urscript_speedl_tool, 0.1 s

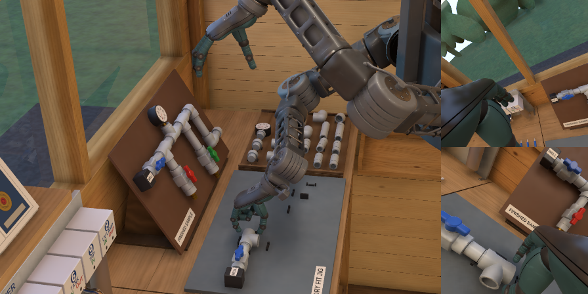R 24 1062 1506, -1 100 0, -98 -1 22, 26, tips 14 18 124, 15 75 125, 6 44 73, -10 40 65. L -16 554 1399, 0 100 0, 100 0 10, 96, tips 15 12 123, 21 -106 124, 4 -106 125, -13 -107 122. Base. Camera 1107, -2 47 88, 100 5 0

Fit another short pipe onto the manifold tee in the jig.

speedl(in_tool([-0.011, -0.008, -0.130, 0.00, 0.03, -0.50]), a=5) # right
rq_move(185) # right
set_thumb([0.000, 0.000, 0.000]) # right
set_index([0.000, 0.000, 0.000]) # right
set_middle([0.000, 0.000, 0.000]) # right
set_ring([0.000, 0.000, 0.000]) # right
speedl(in_tool([0.000, 0.000, 0.000, 0.00, 0.00, 0.00]), a=5) # left
rq_move(0) # left
set_thumb([0.000, 0.000, 0.000]) # left
set_index([0.000, 0.000, 0.000]) # left
set_middle([0.000, 0.000, 0.000]) # left
set_ring([0.000, 0.000, 0.000]) # left
set_base([0.000, 0.000, 0.00])
